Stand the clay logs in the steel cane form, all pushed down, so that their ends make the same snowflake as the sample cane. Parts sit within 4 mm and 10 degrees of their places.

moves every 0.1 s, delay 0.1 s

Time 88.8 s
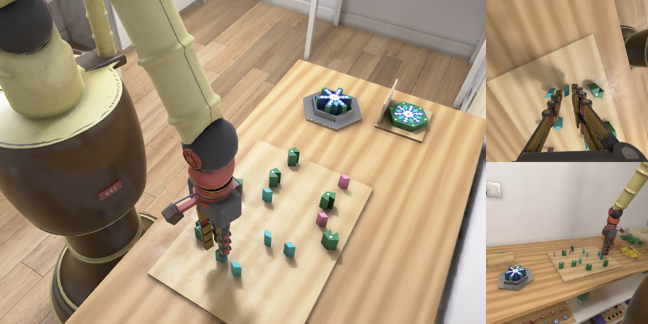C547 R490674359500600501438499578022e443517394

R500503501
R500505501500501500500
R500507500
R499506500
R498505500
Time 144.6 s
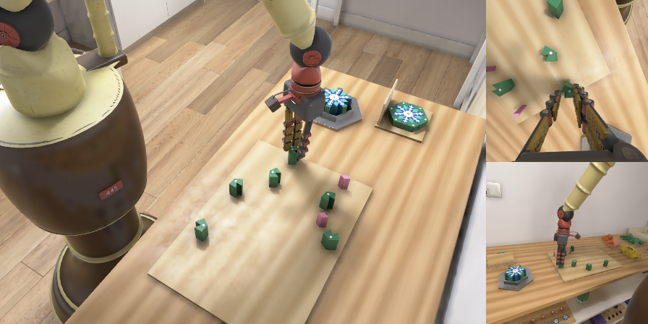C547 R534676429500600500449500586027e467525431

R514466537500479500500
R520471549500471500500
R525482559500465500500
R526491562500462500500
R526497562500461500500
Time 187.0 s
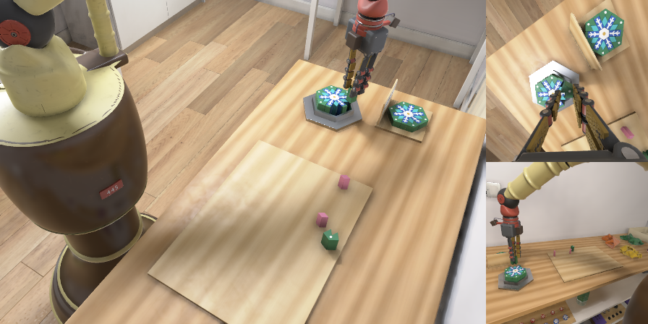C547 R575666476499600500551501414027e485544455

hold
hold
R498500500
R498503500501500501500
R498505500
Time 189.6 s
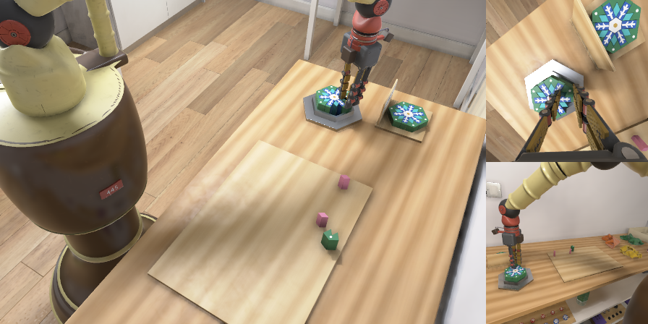C547 R574676477498600501550502413031e487550456

hold
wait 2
R498493498
R497486494
R495479483500502499500
R492478471500504500500
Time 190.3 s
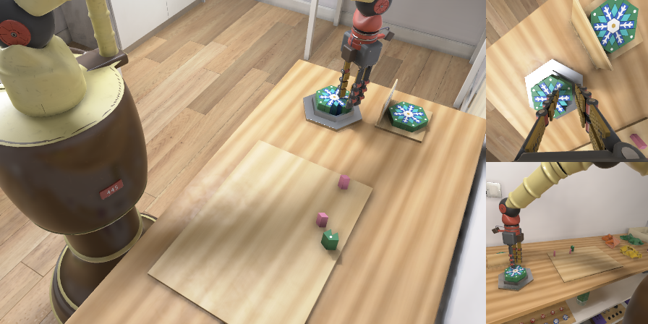C547 R574674476498600501550501413037e486548455

R489483456500507500500
R486490444499508500500
R484496436499509500500
R485497434500510500500
R484498433500510501500
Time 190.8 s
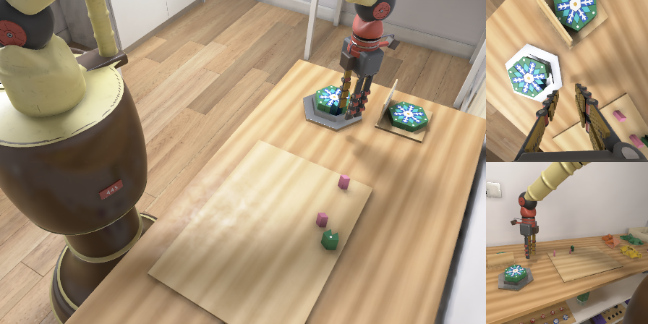C547 R568667453499600500540501408037e482538443

R484498432499510500500
R484498433499510500500
R483499433499510500500
R484498433499510500500
R484498433499510500500
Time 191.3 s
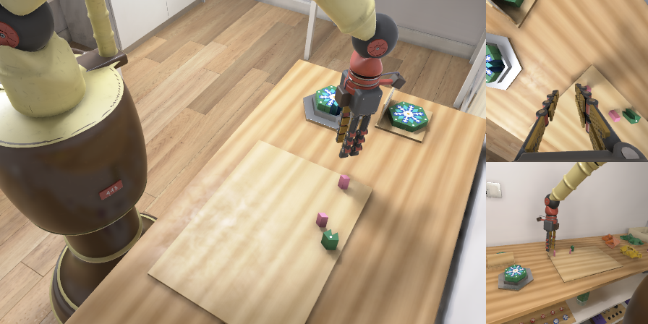C547 R561667420499600501523501403037e478533426

R484498433499510500500
R484499433499510500500
R484501435499510500500
R485504439499509500500
R488508449499507500500
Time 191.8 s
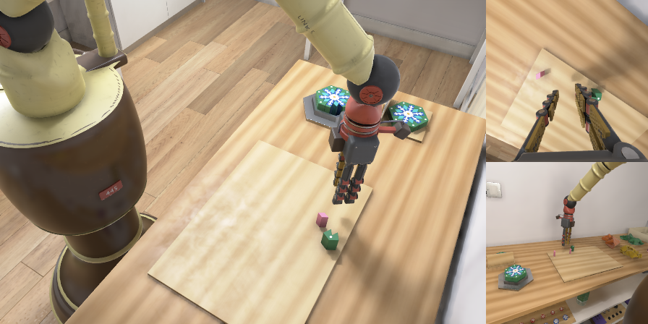C547 R554668389499600501507501400037e474533409

R491511462499506500500
R494511478
R496507490
R498503497499500500500
hold
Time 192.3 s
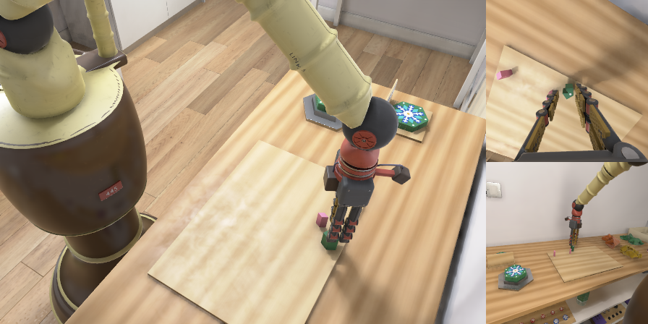C547 R549673369499600501497501400037e473537400

hold
hold
R499500500
R498502500
R498506501
R498508500
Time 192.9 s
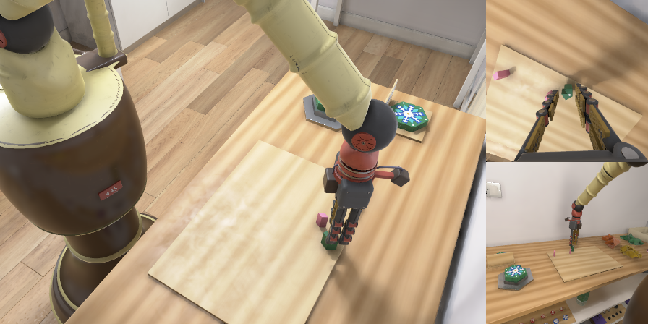C547 R549674369499600500497500400037e474538400

R499509500
R499507500
hold
hold
hold
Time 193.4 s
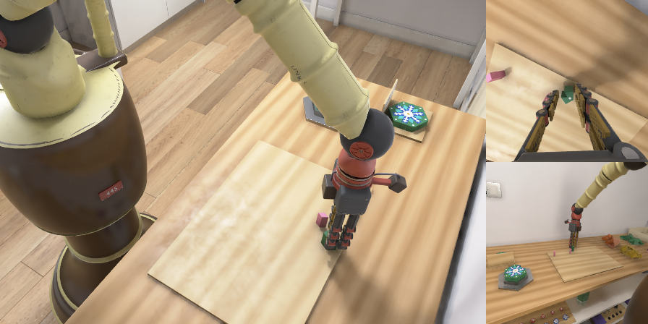C547 R549679369499600500497500400037e475540399

hold
hold
R499499500500500500463
hold
R498498500
hold
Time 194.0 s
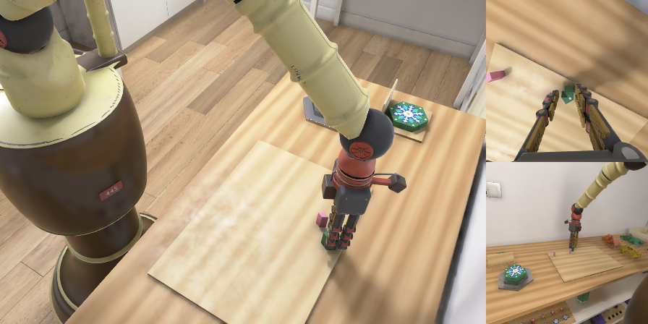C547 R549679369499600500497500400037e475540399

hold
hold
hold
hold
hold
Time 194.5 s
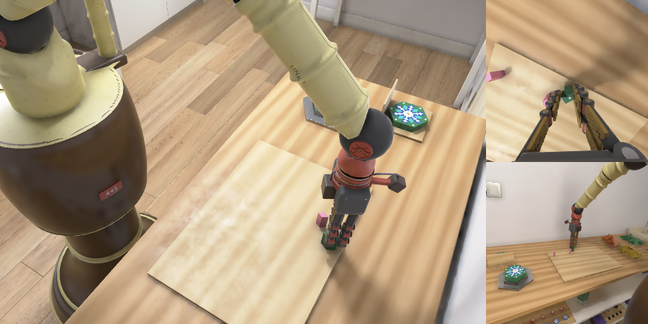C547 R549679369499600500497500400027e475540399

R499498500
hold
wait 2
R499492500
R499484501
R499473504500499499500
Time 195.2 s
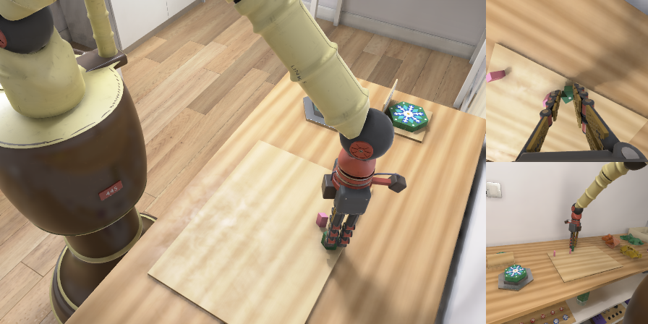C547 R549678369499600500497500400027e475540399

R499467511500498500500
R502465524500496500500
R505471539500494501500
R508482554500492501500
R510490563501490500500
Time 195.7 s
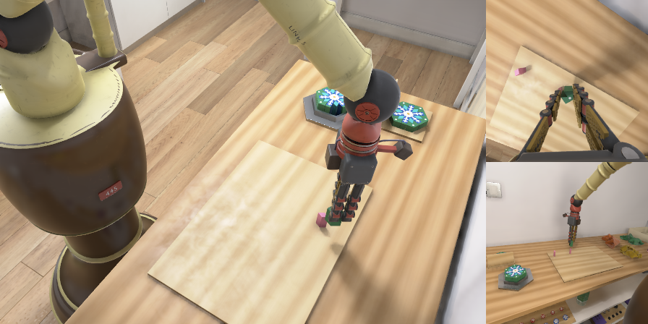C547 R551664378500600500502500400027e471531406

R510497568501489500500
R511497569501489500500
R509498570501490500500
R510498570501490500500
R510498570501489500500
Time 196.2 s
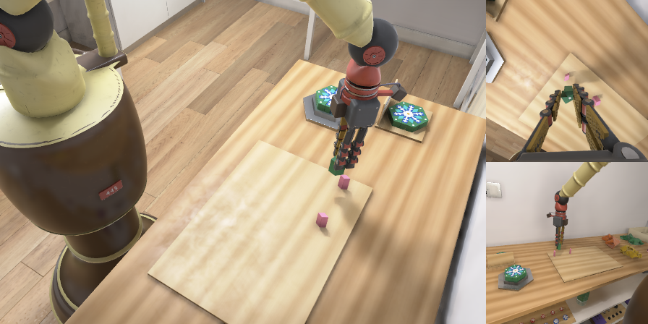C547 R557662411498600500520500402027e474529423

R510498570501489500500
R510498570501489499500
R510498569501489499500
R510499567500490500500
R509500564500490500500
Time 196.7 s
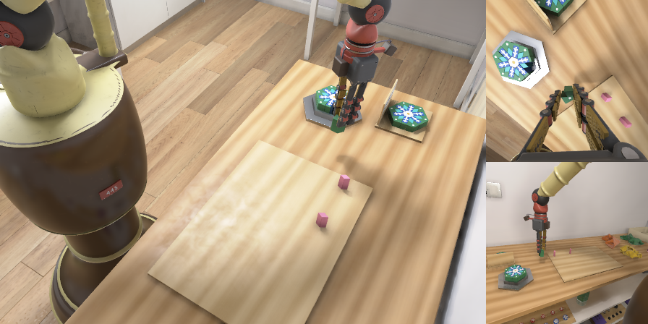C547 R563662446499600499538500408027e477532440

R507504554501492500500
R506505541501494499500
R502506523501496499500
R500504511
hold
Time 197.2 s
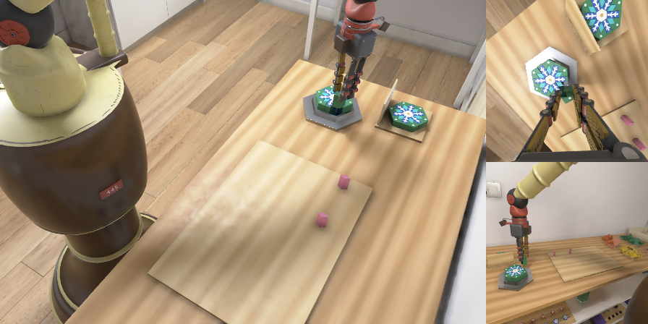C547 R567665471498600499550500413027e480538453

hold
hold
R499501500
R499504500501501500500
R498505500
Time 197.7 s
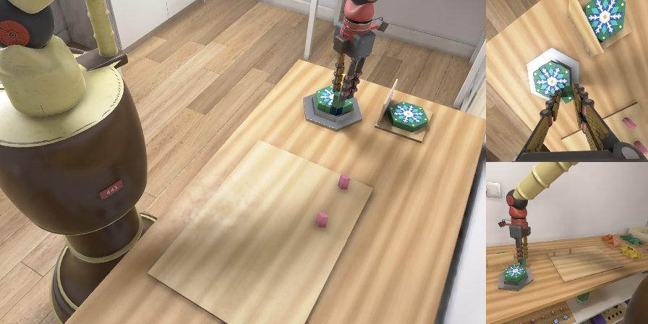C547 R567666471499600499550500413027e481538453

R498505500
R498505501
R498506502
R498506503
R498506503
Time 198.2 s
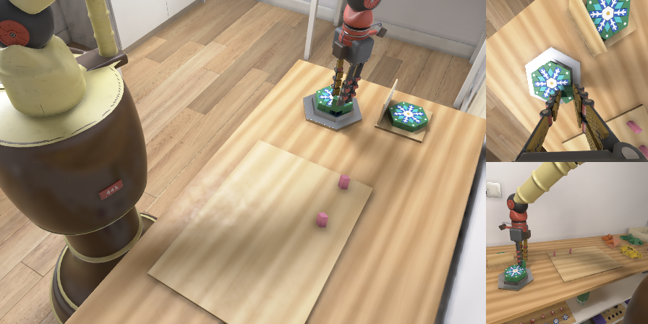C547 R567670472499600500549501413027e482540453

R498504503
R499503502
R499503501
R498505500
R498505500
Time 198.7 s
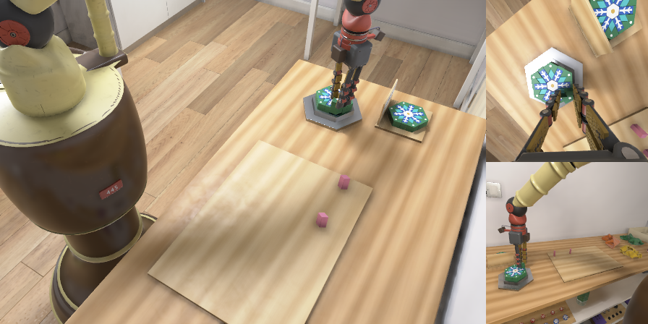C547 R567673473499600500549501413027e483542454

R498504499
R499502499
hold
hold
hold
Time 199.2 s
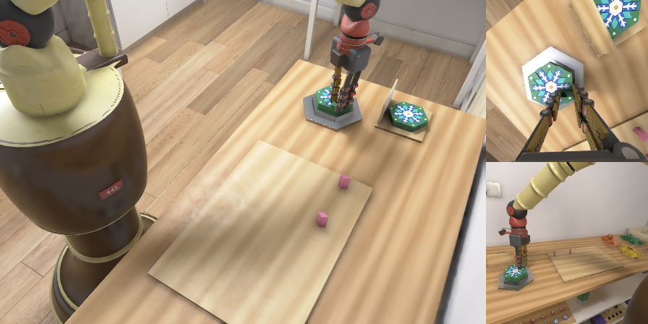C547 R567676473499600500549501413027e483544454

R498497500500500500510
hold
hold
hold
hold
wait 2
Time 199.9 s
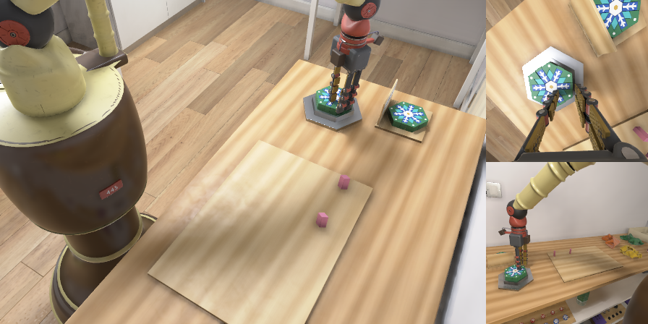C547 R567676473499600500549501413037e483544454

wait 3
R499495500500500500540
R498490500500500500540
R498480500500500499540
R496472500500500499540
R491464499500500500540
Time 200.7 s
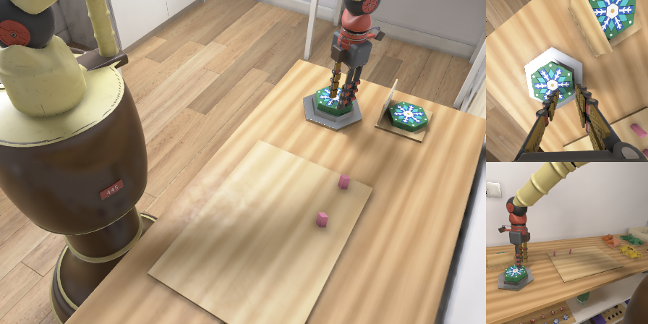C547 R567671473499600500549501413038e482542454

R484460497500500500540
R476459495500500500540
R471461494500500501540
R470469495499500501540
R473478495499500501540
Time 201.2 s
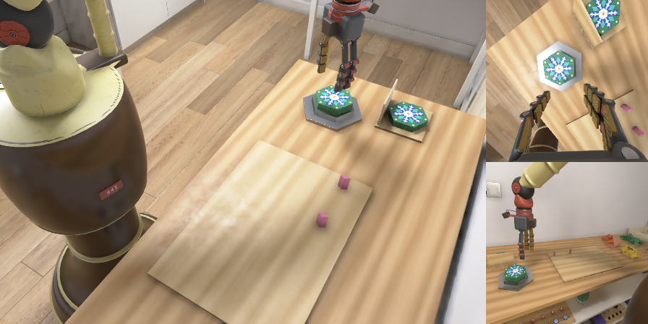C547 R557652471500600500549501413079e472527451

R479488497500500501540
R486493497500500501540
R492497498
hold
hold
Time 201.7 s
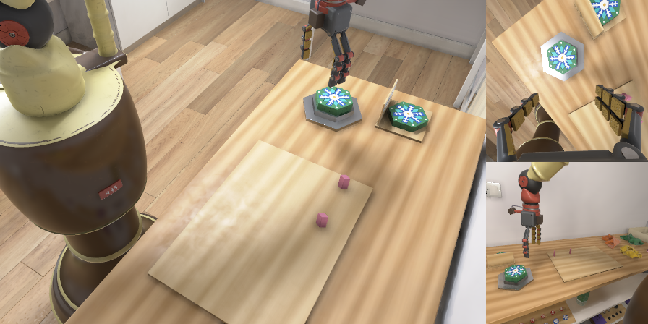C547 R550648469499600500549500413123e464519450

hold
hold
hold
hold
hold
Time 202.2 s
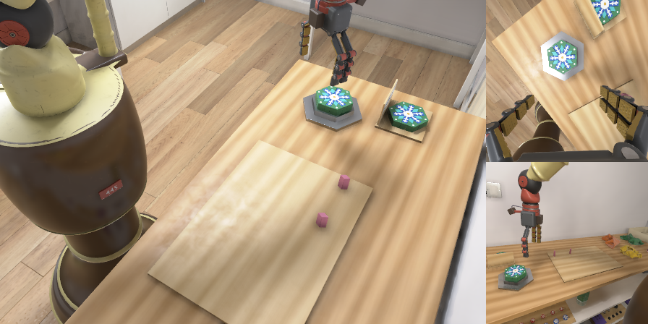C547 R550648470499600500549500413132e464519450

hold
hold
hold
hold
hold
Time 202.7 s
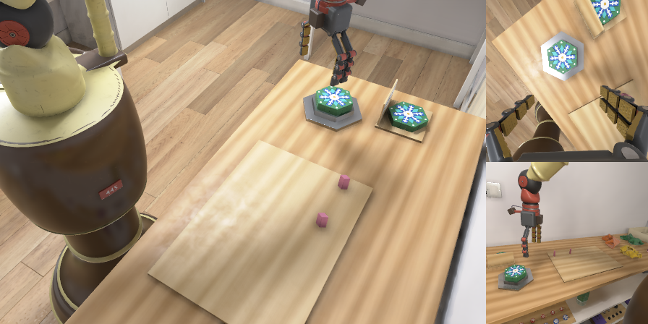C547 R550648470499600500549500413132e464520450

done
